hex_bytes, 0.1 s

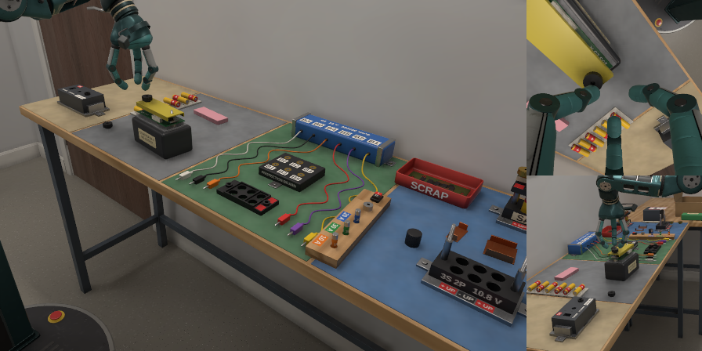R -313 320 1031, -5 100 2, -90 -5 42, 40, tips 0 -28 153, 25 14 153, -25 14 153. Base. Camera 1272, 1 49 87, 100 -2 0

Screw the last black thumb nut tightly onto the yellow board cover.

7E789581080380B731BAB800800800800800800800800800800800800
